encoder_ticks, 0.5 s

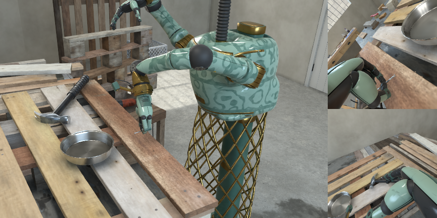R joints 152 48 86 107 -76 -88 132, 377 -120 448, 43 66 -62, 67 -69 -27, 81, tips 13 -10 103, 18 89 104, 3 90 105. L joints 115 7 58 83 99 98 -33, 429 120 158, 2 0 -100, -14 -99 0, 0, tips 15 -33 90, 16 -43 91, 5 -37 54. Torso joints 670. Camera 829 920 674, -46 -78 -44, -87 49 3
3782,2594,3027,3266,1178,1052,3544,81,13,-10,103,18,89,104,3,90,105,3359,2127,2704,2988,3174,3160,1676,0,15,-33,90,16,-43,91,5,-37,54,670

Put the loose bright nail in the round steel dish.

3781,2594,3027,3266,1178,1052,3544,81,13,-10,103,18,89,104,3,90,105,3451,2187,2709,3111,3057,3085,1615,0,15,-36,89,17,-41,90,5,-37,54,670
